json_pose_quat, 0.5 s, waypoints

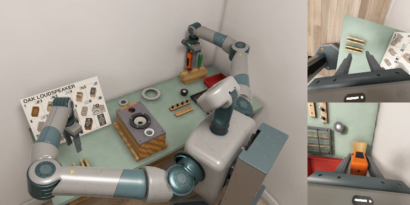R 598 -683 947, 0 0 -100, 92 -39 0, 60. L 600 303 988, 0 0 -100, 100 5 0, 56. Base. Camera -169 681 1990, 46 -58 -68, -77 -64 2
{"right": {"position": [0.598, -0.683, 0.947], "rotation": [0.000, 0.833, 0.553, 0.000], "gripper": 0.060}, "left": {"position": [0.600, 0.303, 0.988], "rotation": [0.001, 0.689, 0.725, 0.001], "gripper": 0.056}, "base": [0.000, 0.000, 0.000]}

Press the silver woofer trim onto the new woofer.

{"right": {"position": [0.598, -0.683, 0.977], "rotation": [0.001, 0.831, 0.556, 0.000]}, "left": {"position": [0.600, 0.303, 0.987], "rotation": [-0.002, 0.690, 0.724, 0.003]}, "base": [0.000, 0.000, 0.001]}
